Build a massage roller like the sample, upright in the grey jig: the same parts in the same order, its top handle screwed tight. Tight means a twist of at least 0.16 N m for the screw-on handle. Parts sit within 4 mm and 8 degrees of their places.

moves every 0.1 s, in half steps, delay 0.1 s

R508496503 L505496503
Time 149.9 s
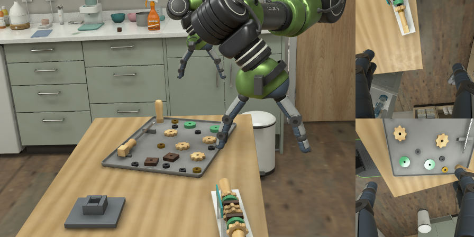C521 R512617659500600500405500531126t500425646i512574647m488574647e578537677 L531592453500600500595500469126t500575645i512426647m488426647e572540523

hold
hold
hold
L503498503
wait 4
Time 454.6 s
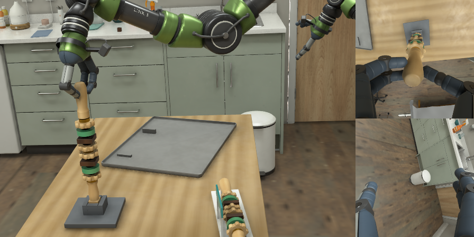C521 R613610736455554571519428567126t500425646i512574647m488574647e687602644 L436589527499600505470504405020t500518628i512481630m488481630e521563563

L503496500
hold
L503496500497508500500
L503496500496516501500
L503496500496522501500
L503496500497524503500
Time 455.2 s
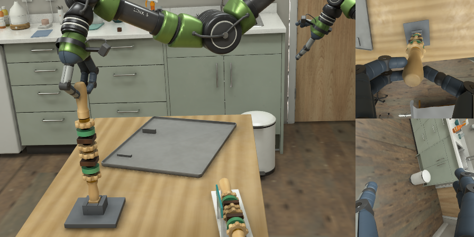C521 R613610736455554571519428567126t500425646i512574647m488574647e687602644 L436589527499600505467504406020t500518628i512481630m488481630e521563563

L504496499499526501500
L504496499499526501500
L504496499499522501500
L504496499499516501500
L503496500499512501500
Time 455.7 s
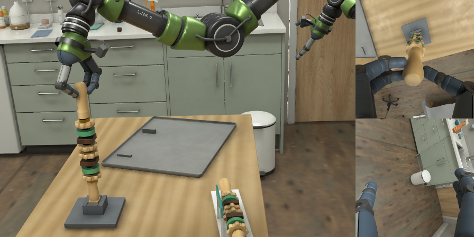C521 R613610736455554571519428567126t500425646i512574647m488574647e687602644 L436589527500600504451504413020t500518628i512481630m488481630e522565562

L503496500499510501500t500481488i500518491m500517491
L503496500499510501500
L504496499497510500500
L504496499497510500500
L503498500500500500500
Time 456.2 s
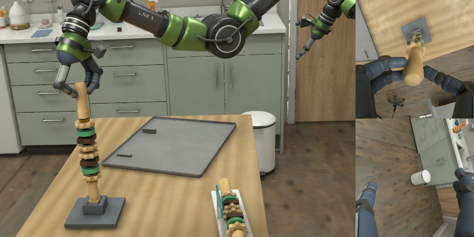C521 R613610736455554571519428567126t500425646i512574647m488574647e687602644 L436589527500600504445504417020t500518628i512481630m488482630e523565562

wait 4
Lt500484491i500515492m500515493
Lt500493496i500507497m500506497
Lt500501500i500500501m500499500
Lt500502500i500498500m500498500
Lt500503500i500497500m500497500
Lt500504500i500496500m500496500
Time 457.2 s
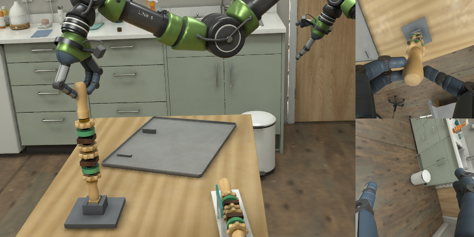C521 R613610736455554571519428567126t500425646i512574647m488574647e687602644 L436589527500600505445504417023t500520628i512480631m488480631e523565562

Lt500511501i500490500m500489500
Lt500511501i500490500m500489500
L504496499i500493500m500492500
hold
hold
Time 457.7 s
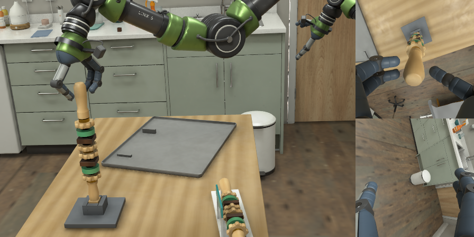C521 R613610736455554571519428567126t500425646i512574647m488574647e687602644 L436589527500600504445504417046t500532629i512469631m488469631e523565562

hold
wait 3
L504480502
L504456502
L507434502
L513424502
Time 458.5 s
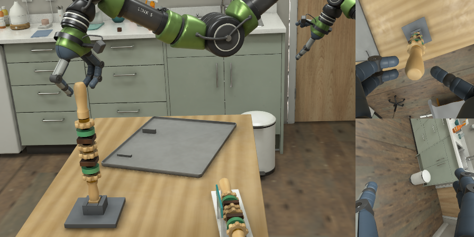C521 R613610736455554571519428567126t500425646i512574647m488574647e687602644 L436584527500600504445504417047t500533629i512468631m488468631e521563562

L532436509498500510500
L556456517492500521500
L585476529488500532500
L603484537488500538500
L614488541486500539500
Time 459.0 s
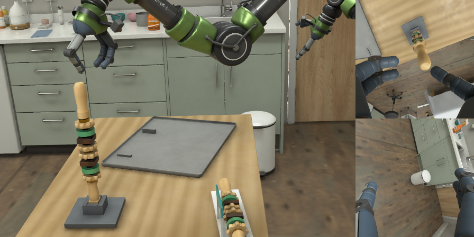C521 R613610736455554571519428567126t500425646i512574647m488574647e687602644 L448574531483599499445489417047t500533629i512468631m488468631e531576565

L612490539486500539500
L597492534487500533500
L574496526491500526500
L546498515495500515500
hold
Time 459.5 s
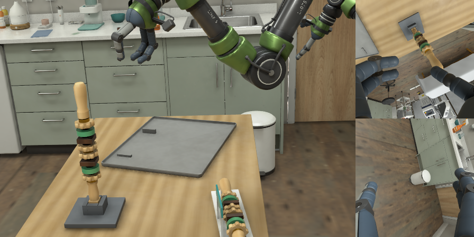C521 R613610736455554571519428567126t500425646i512574647m488574647e687602644 L466573537461592491450470418047t500533629i512468631m488468631e550591571

hold
hold
hold
hold
hold
hold
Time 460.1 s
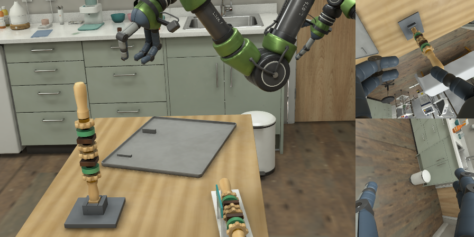C521 R613610736455554571519428567126t500425646i512574647m488574647e687602644 L467573538460591490451469419047t500533629i512468631m488468631e553592572

L503500500
hold
hold
L504498499
hold
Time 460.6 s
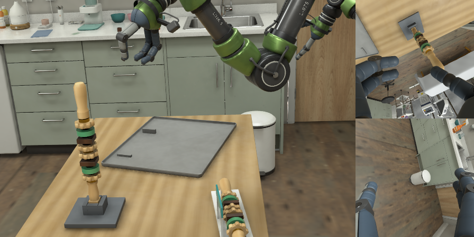C521 R613610736455554571519428567126t500425646i512574647m488574647e687602644 L467573538460591490451470419047t500533629i512468631m488468631e553592572

hold
hold
hold
hold
hold
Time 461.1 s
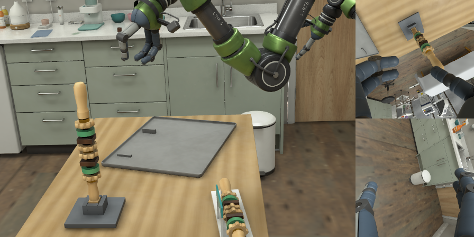C521 R613610736455554571519428567126t500425646i512574647m488574647e687602644 L467573538460591490451470419047t500533629i512468631m488468631e553592572

done
